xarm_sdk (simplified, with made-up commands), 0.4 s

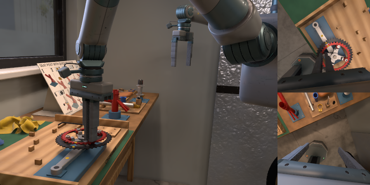R 510 -113 1087, 0 0 -100, 0 -100 0, 128. L 381 553 896, 0 0 -100, 99 14 0, 10. Camera -173 958 1158, 66 -73 -18, -73 -68 4
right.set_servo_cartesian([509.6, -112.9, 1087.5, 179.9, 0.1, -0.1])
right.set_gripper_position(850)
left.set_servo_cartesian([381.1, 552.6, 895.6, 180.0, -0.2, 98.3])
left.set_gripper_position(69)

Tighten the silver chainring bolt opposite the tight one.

right.set_servo_cartesian([509.8, -113.1, 1087.4, 179.9, 0.1, -0.1])
left.set_servo_cartesian([381.7, 552.1, 895.3, 180.1, -0.1, 57.0])
left.set_gripper_position(2)
